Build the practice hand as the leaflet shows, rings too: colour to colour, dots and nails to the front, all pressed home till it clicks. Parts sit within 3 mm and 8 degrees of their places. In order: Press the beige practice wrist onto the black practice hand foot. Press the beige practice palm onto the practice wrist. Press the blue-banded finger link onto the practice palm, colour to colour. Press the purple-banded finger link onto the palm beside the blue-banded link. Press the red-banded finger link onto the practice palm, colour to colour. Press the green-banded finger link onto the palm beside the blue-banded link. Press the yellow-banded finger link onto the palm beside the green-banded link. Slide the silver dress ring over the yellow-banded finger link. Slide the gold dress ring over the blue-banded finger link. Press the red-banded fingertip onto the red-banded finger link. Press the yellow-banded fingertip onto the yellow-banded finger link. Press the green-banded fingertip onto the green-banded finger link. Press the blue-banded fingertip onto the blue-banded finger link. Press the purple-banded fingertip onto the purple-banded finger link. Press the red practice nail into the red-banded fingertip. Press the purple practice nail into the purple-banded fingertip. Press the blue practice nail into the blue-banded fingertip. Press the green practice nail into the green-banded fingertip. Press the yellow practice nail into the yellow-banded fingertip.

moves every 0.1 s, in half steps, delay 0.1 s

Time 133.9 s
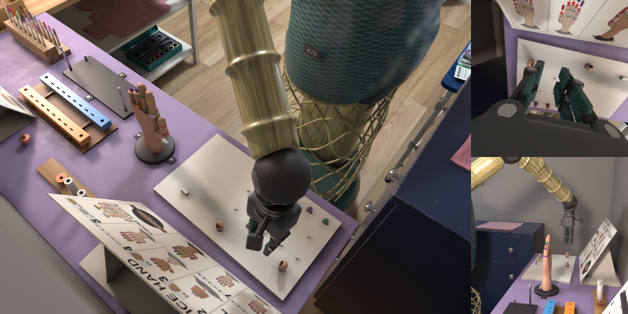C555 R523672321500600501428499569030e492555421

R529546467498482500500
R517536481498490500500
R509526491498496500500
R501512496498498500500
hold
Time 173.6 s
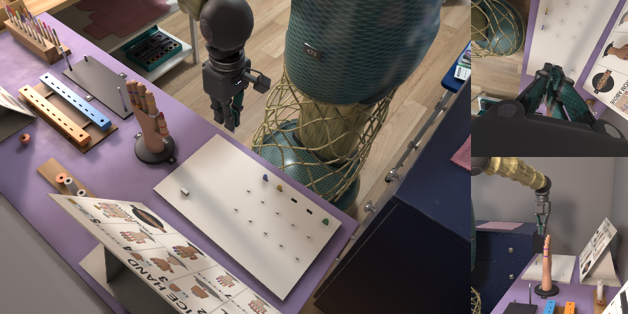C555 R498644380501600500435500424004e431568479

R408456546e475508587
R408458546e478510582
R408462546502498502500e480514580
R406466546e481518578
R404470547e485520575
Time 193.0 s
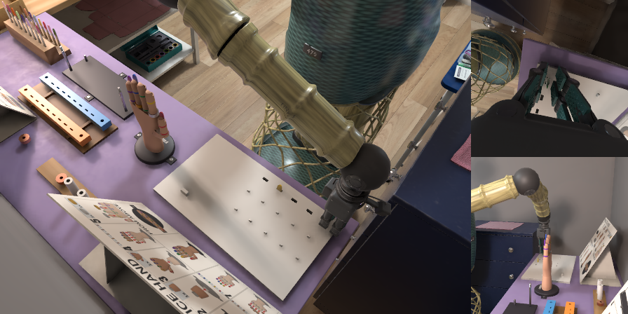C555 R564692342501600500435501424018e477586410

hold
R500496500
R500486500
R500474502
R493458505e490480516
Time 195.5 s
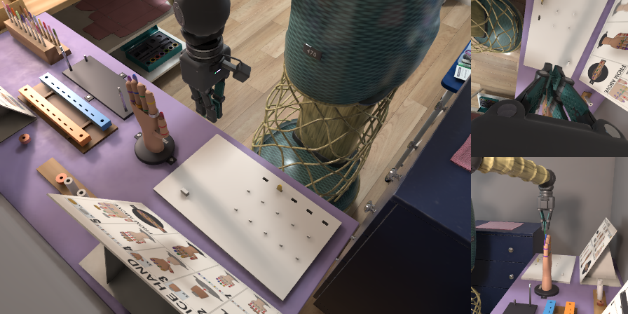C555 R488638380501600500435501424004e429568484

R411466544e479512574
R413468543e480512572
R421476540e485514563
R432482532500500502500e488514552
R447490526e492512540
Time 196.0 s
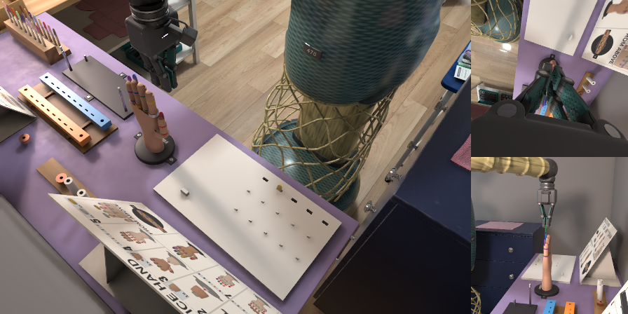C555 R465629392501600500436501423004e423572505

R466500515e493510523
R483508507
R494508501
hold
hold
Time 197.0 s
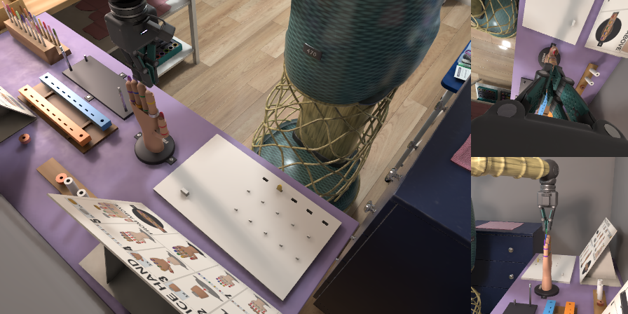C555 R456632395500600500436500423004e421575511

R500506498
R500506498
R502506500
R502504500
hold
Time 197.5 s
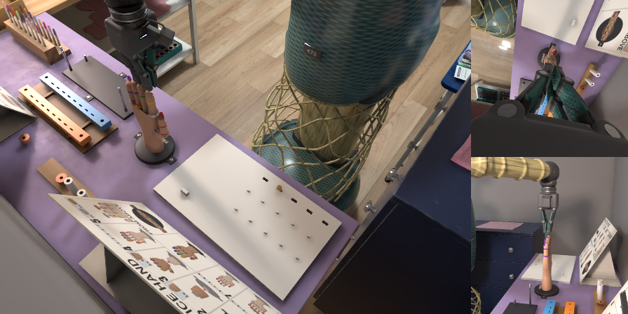C555 R456634395500600500436500423004e421576510

hold
R500508500
R500514500
R500516500
R500522498
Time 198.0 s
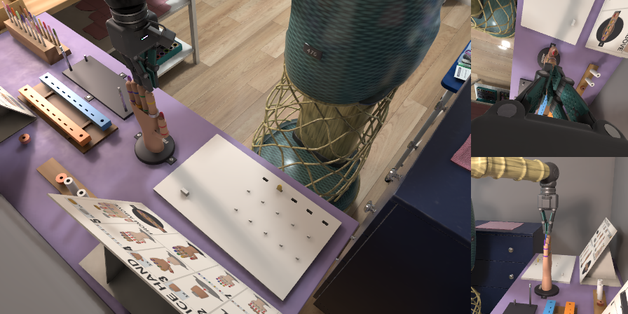C555 R456634395500600500436500423004e421576510

hold
hold
R498512500
R498504500
R500500500e496508501
R500496500
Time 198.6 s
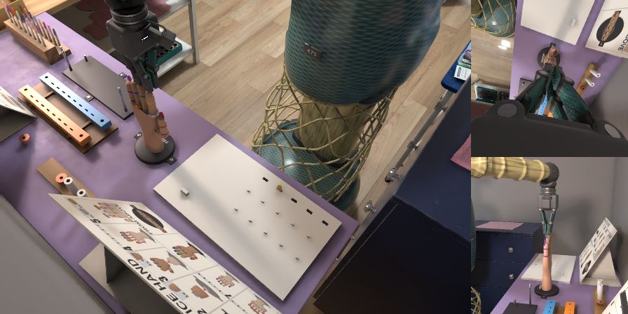C555 R456634395500600500436500423004e421575510

hold
hold
R502496500500500500512
hold
hold
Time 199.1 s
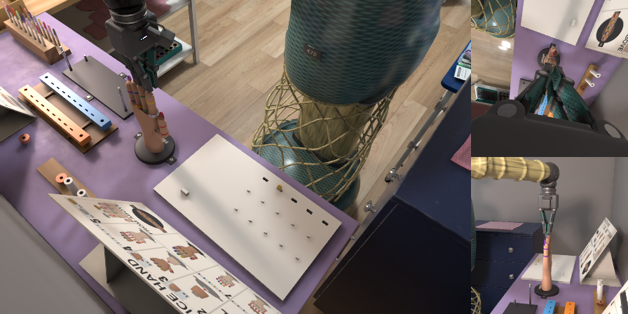C555 R456634395501600500436500423011e420576510

hold
R500498500
R500488500
R504476499
R515476494
R528484488
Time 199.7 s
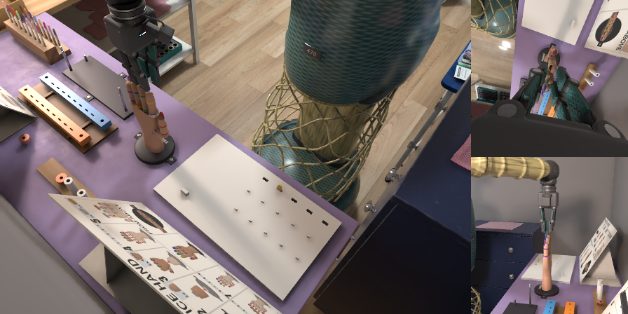C555 R456631395501600500436501423018e421575510

R548502481e509488468
R567520474e509490454
R580538468e511492440
R588546465e514492433
R592554464e515494427
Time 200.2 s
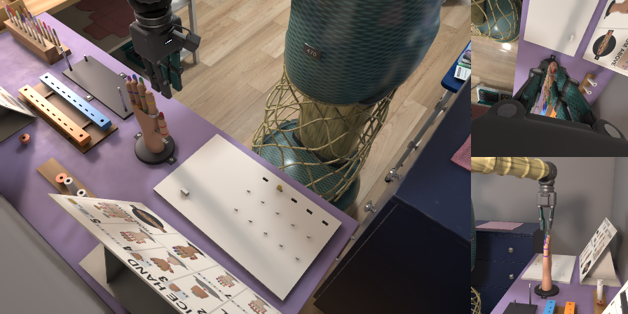C555 R470634390500600500436500423018e424572500

R592558466e517498423
R588560467e519500422
R586562467e522504420
R588564467e526506417
R586564467498502500500e530508415
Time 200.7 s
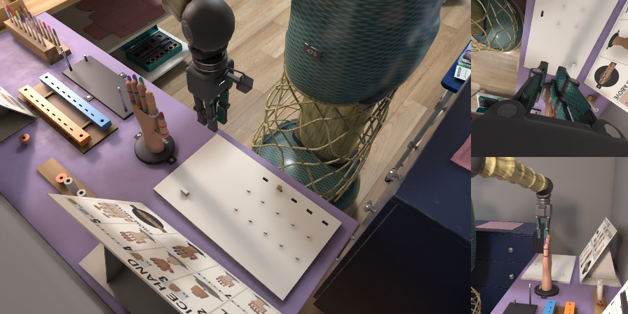C555 R494649380500600501436501423018e429571479

R584564467e532512414
R584566467e534514414
R584568467500500498500e536518414
R582568469e540520413
R578566470e542522419
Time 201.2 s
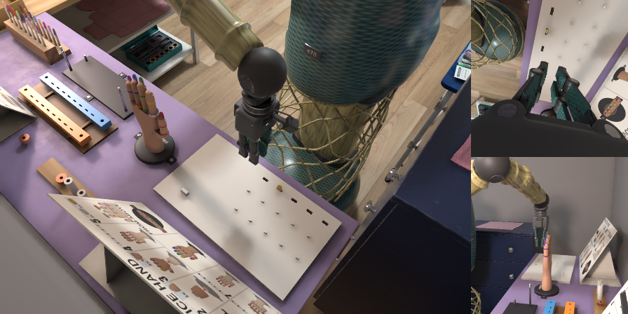C555 R517667372500600501435500424018e439574455

R572564471e541526423
R559556477e537526436
R546548483e529520451
R528534488e520516469
R515522494e509512482
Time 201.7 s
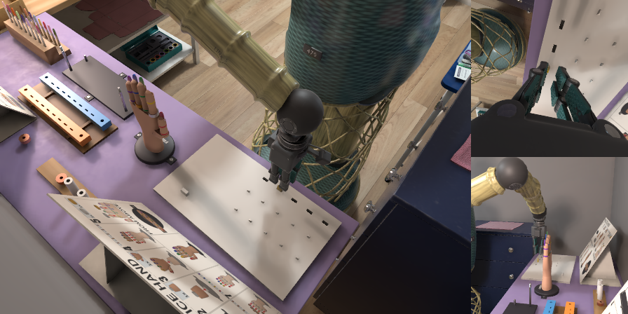C555 R535683365500600501435501424018e449580436

R508512497
hold
R500500500
hold
hold
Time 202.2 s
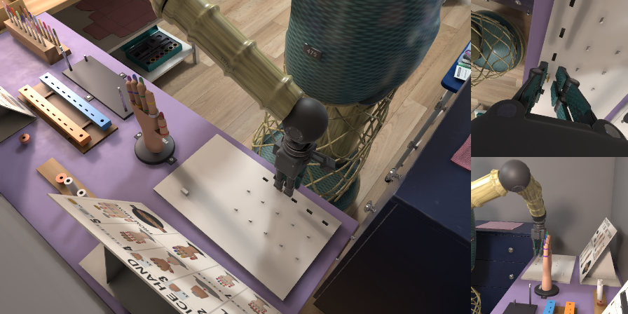C555 R537687364500600501435501424018e451581433

R500506500
R500512500
R500520500
R500524500
R500520500
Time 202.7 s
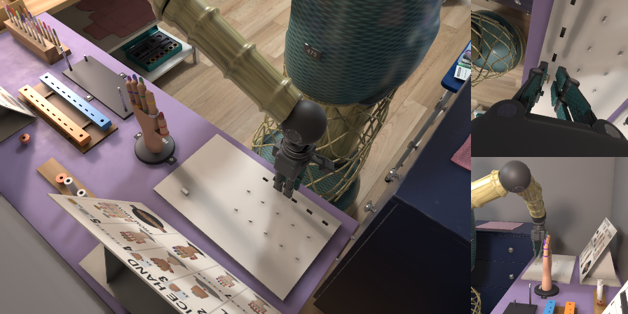C555 R537689364500600500435501424018e451582432

R502512500
hold
R500502500
Re496506501
hold
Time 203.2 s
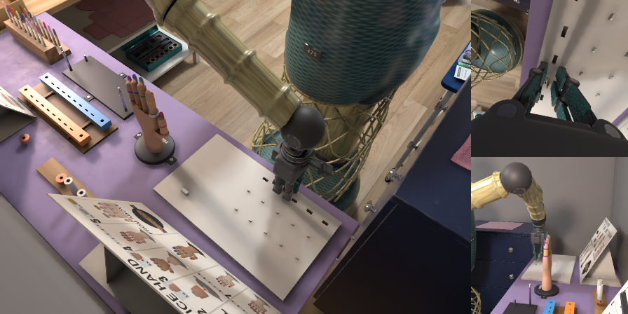C555 R537692364500600500435500424018e451583431

hold
R502500500500502500482
hold
R500500500500500500500
hold
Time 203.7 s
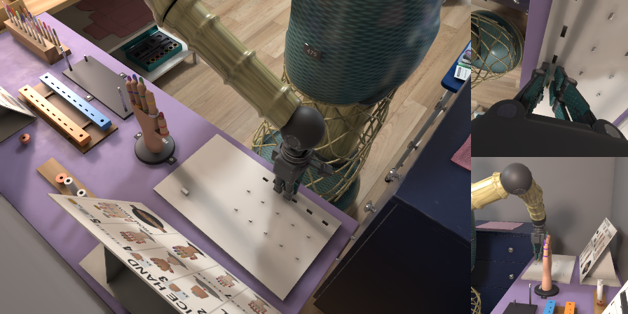C555 R537692364500600500434501424004e451584431

R500496502
R502486500
R500472500
R492454503e491480522
R481438507e483476535
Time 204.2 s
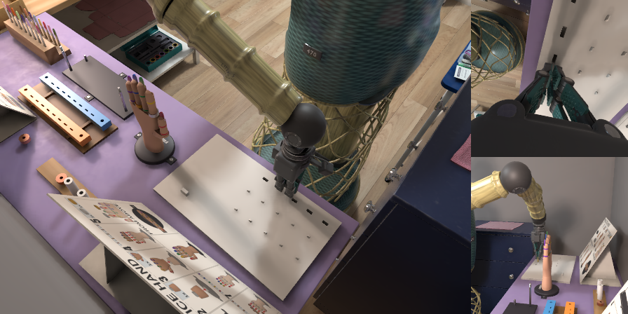C555 R537690364500600500435500424004e451582432

R464428514e473470551
R448422520e465468564
R437424524e460470573
R429430527e461476577
R425434527e461480579
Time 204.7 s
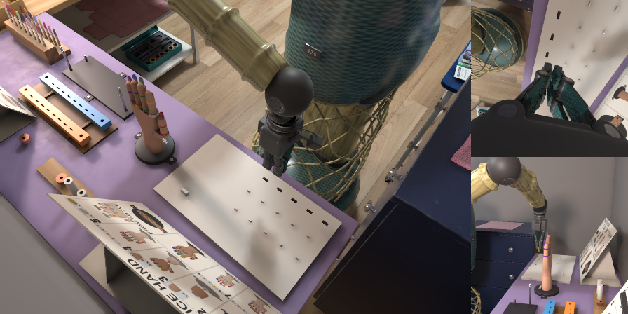C555 R526670368501600500435500424004e443574447

R423436528e463484580
R421438528e465486580
R420440530e467490580
R418442531500498502500e469494579
R418446531e473496577
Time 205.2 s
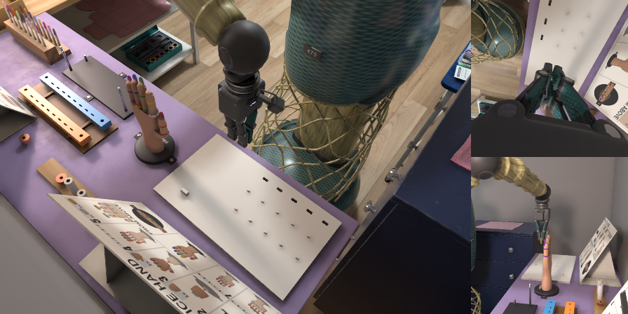C555 R505653376501600500435500424004e433570470

R416446531e475498577
R416448531e478500572
R416450531502500500500e480504570
R416454531e482506567
R415456529e485506563
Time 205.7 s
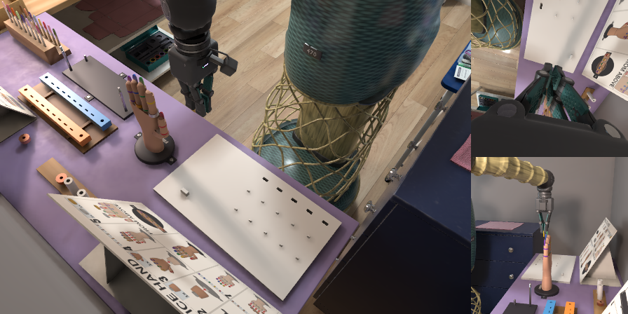C555 R482639384501600500436500423004e426571491

R421462528e488506554
R435474524e490508544
R450486518e493508531
R469498511e494508517
R484508504500498502500
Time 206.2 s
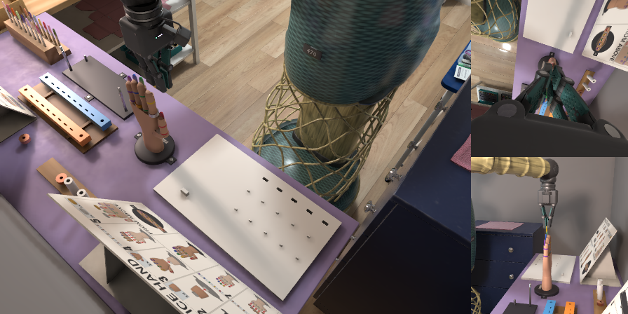C555 R463630391501600500436501424004e422573505

R494508501
hold
hold
R502500500
R502502500
R502510500
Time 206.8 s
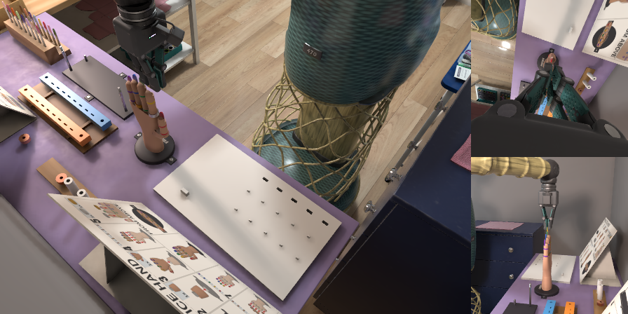C555 R461631392500600500436500423004e422574506

R500516498
R497516496
R497512496
R500508498
R500506498
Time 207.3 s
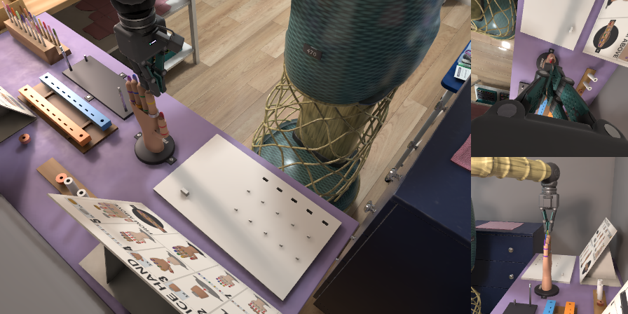C555 R461634392500600500436500423004e421575505

R502506498
R502508500
hold
hold
hold
